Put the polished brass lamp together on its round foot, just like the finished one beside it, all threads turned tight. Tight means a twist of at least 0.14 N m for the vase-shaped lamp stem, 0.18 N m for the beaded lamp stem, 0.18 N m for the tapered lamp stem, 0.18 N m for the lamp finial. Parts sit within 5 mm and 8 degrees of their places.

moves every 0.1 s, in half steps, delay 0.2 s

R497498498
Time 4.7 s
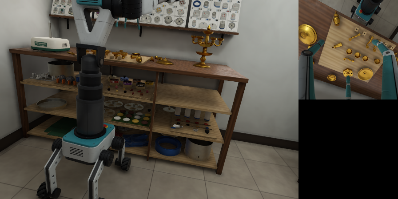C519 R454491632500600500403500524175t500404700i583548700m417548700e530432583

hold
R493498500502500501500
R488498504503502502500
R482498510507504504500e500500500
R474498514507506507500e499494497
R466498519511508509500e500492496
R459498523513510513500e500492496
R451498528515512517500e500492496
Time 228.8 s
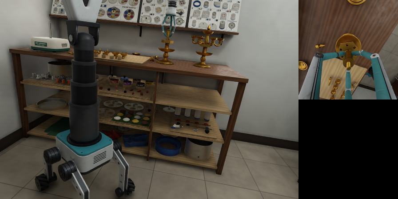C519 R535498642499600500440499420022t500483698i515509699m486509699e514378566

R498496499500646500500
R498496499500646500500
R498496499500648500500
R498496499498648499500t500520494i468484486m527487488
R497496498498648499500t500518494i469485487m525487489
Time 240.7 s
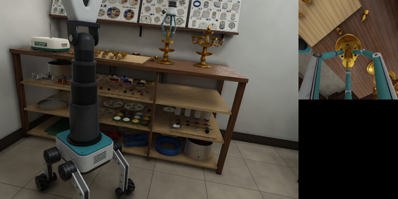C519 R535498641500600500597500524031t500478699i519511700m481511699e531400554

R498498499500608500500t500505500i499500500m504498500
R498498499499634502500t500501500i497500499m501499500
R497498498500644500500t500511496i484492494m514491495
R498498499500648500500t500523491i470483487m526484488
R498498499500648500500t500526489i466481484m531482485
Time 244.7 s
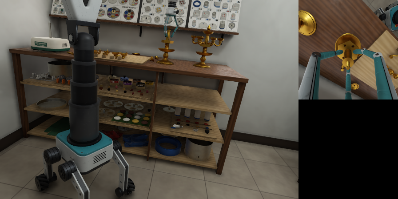C519 R535499642499600500402500479041t500473699i523513700m476514700e507374571

R498496499500360500500
R498498499498360499500
R498498499500358500500
R497498498501358498500
R498498496501358498500
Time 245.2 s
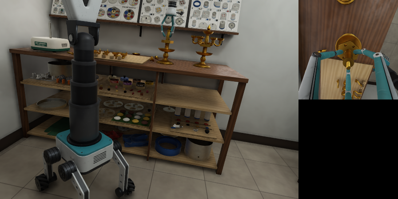C519 R535499642500600500472500404041t500473699i523513700m476514700e518382563

R497498498501360498500
R497498498500360500500
R498498499500358500500
R498496499500358500500
R498496499500358500500
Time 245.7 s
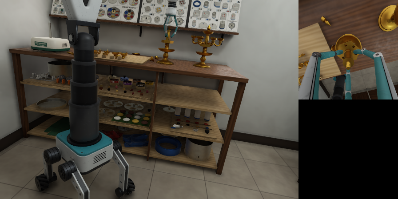C519 R535499642500600500578500438041t500473699i523513700m476514700e526392557

R497496498501358498500
R496498500501366498500
R497498498501406498500
R498498499498452499500
hold
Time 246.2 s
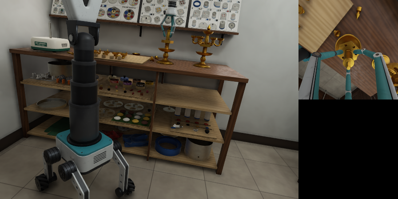C519 R535499641500600501598500522041t500473699i523513700m476514700e531400554

hold
hold
R497496498500504500500t500503500i498498500m502498500
R497498498500510500500t500505500i496497500m504497500
R497498498500520500500t500505500i496497500m504497500
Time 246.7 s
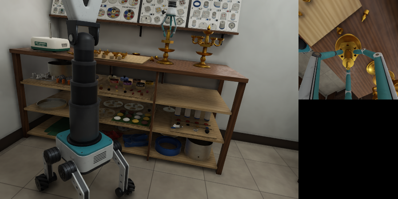C519 R535499642500600500596500528040t500474699i523513700m477514700e531401554

R497498498500534500500t500505500i495498500m505498500e500506512
R498496499500570500500t500505500i495498500m505498500
R498498499500608500500t500505500i495498500m505498500
R498498499500634500500t500500499i499500500m504497500
R497498498500644500500t500505499i493497498m506496498
